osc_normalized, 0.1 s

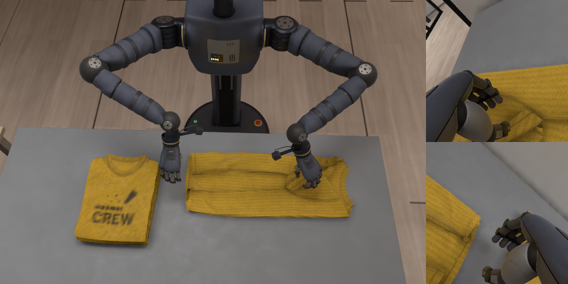R 548 -158 913, 0 0 -100, 100 0 0, 41, tips 15 19 124, 21 74 125, 4 75 125, -13 75 122, -28 77 110. L 554 312 889, -2 -2 -100, -81 -59 3, 30, tips 15 -24 124, 21 -69 125, 4 -69 125, -12 -70 122, -28 -72 110. Base. Camera 1099 54 2179, -48 -6 -88, -5 100 -4

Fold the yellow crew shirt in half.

[0.000, 0.000, 0.000, 0.000, 0.000, 0.000, 0.15, 0.000, 0.000, 0.000, 0.000, 0.000, 0.000, 0.000, 0.000, 0.000, 0.000, 0.000, 0.000, 0.000, 0.000, 0.000, 0.013, 0.001, -0.028, -0.035, 0.038, 0.018, 0.37, 0.000, 0.000, 0.000, 0.000, 0.000, 0.000, 0.000, 0.000, 0.000, 0.000, 0.000, 0.000, 0.000, 0.000, 0.000, 0.000, 0.000, 0.000]
